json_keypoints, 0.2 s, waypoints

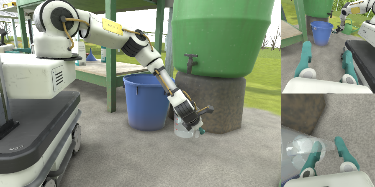R 188 -719 82, 43 -59 -68, -90 -34 -27, 30. L 417 110 380, -11 -99 -7, -98 12 -14, 72. Camera -507 -368 453, 95 -11 -29, -10 -99 4
{"right": {"points": [136.5, -647.7, 164.0, 210.3, -710.4, 88.8, 165.2, -727.5, 75.5]}, "left": {"points": [430.0, 228.6, 388.6, 371.3, 115.2, 373.7, 461.8, 104.1, 386.3]}}

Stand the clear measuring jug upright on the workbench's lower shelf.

{"right": {"points": [136.6, -648.0, 164.8, 196.9, -715.7, 85.5, 178.8, -722.5, 80.2]}, "left": {"points": [429.9, 228.6, 388.5, 371.3, 115.2, 373.7, 461.7, 104.2, 386.4]}}
